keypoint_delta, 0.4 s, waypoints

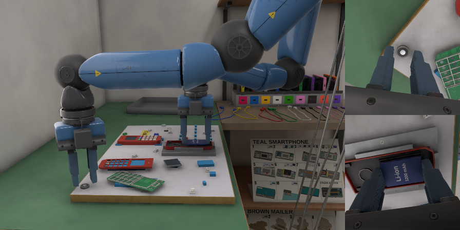R 59 269 866, 0 100 0, 100 0 -8, 55. L -196 279 640, 0 100 0, 91 0 41, 27. Base. Camera 322, -1 22 97, 100 3 0

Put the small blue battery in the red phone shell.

R500505500504501499495501501 L502511497498500501498500501 B500500500
